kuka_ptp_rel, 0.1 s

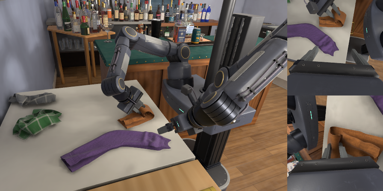R joints -10 75 38 67 -34 103 -52, 387 23 823, -62 -25 -74, 69 26 -67, 25. L joints 66 19 40 115 11 57 -118, 356 256 887, 7 -67 -74, -99 -10 0, 110. Torso joints 444. Base. Camera 685 681 1301, -37 -79 -49, -91 40 4

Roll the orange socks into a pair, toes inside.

R: PTP_REL {A1 -0.47, A2 0.35, A3 -0.07, A4 -1.69, A5 -0.03, A6 1.01, A7 -0.56}
